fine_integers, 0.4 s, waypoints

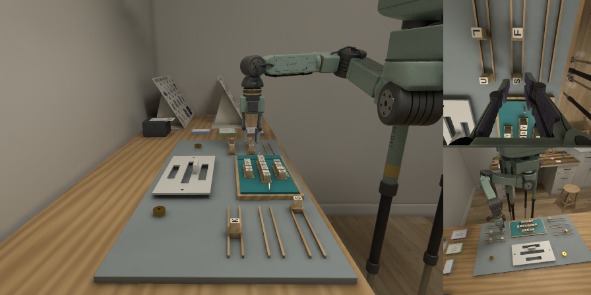R 525 -339 79, 0 0 -100, -98 21 0, 28. Base. Camera 811 582 340, -18 -94 -30, -98 19 -2
52453,-33909,7896,-19701,24464,-13,2842,0,0,0

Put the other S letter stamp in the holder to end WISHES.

52446,-33892,5769,-19703,24463,-10,2841,-20,8,0
